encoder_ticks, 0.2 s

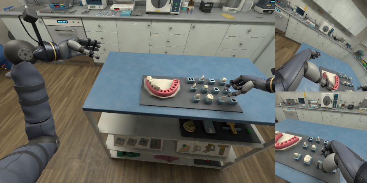R joints 90 75 -101 85 124 -39 3, 584 -385 98, 0 56 -83, 100 0 0, 14, tips 15 26 124, 15 67 125, 7 44 74, -10 40 66, -21 39 59. L joints 36 22 11 116 58 -86 66, 567 210 290, 26 -90 -35, -96 -29 5, 96, tips 15 12 123, 21 -106 124, 4 -106 125, -13 -107 122, -28 -104 102. Torso joints 692. Camera 130 8 525, 69 7 -72, 10 -100 0
3069,2898,905,3010,3459,1608,2080,14,15,26,124,15,67,125,7,44,74,-10,40,66,-21,39,59,2455,2301,2177,3372,2707,1066,2795,96,15,12,123,21,-106,124,4,-106,125,-13,-107,122,-28,-104,102,692

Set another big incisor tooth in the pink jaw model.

3049,2895,906,3005,3468,1624,2065,14,15,26,124,15,67,125,7,44,75,-10,40,65,-22,40,59,2455,2301,2178,3372,2708,1065,2795,96,15,12,123,21,-106,124,4,-106,125,-13,-107,122,-28,-104,102,692
